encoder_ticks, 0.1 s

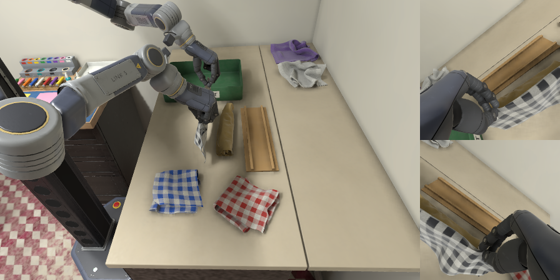R joints 32 70 -100 94 35 -61 74, 528 -48 162, -1 10 -99, 100 9 0, 0, tips 13 41 124, 24 50 126, 6 54 125, -10 43 56, -22 42 51. L joints 51 51 -86 98 33 -65 40, 529 145 162, -1 -11 -99, -99 11 0, 0, tips 16 -44 122, 23 -56 125, 6 -54 123, -10 -43 56, -22 -42 51. Torso joints 809. Base. Camera 602 -631 641, -8 71 -70, 100 4 -7
2407,2841,906,3119,2450,1348,2888,0,13,41,124,24,50,126,6,54,125,-10,43,56,-22,42,51,2634,2624,1073,3161,2427,1308,2507,0,16,-44,122,23,-56,125,6,-54,123,-10,-43,56,-22,-42,51,809,0,0,2048

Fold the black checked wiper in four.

2409,2840,906,3124,2448,1345,2890,0,17,57,117,21,42,122,5,47,121,-10,42,56,-21,41,51,2639,2623,1070,3164,2430,1310,2500,0,16,-54,118,22,-50,123,6,-50,122,-11,-42,56,-22,-42,51,809,0,0,2048
